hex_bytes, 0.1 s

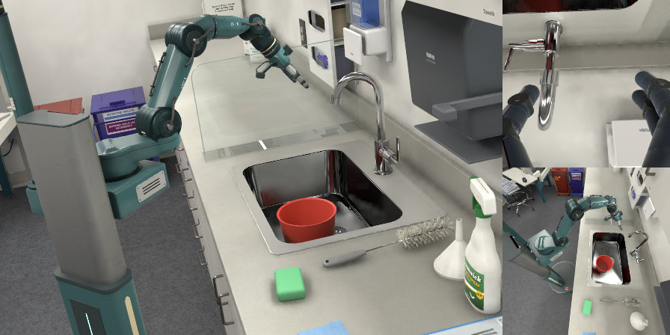R 80 533 1877, 56 82 12, -22 0 98, 85, tips 0 -50 122, 10 49 123, -10 49 123. Camera 847, -5 39 92, 99 13 0

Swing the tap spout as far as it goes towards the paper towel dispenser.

7858418C47FA76680332A800800800800800800800800800
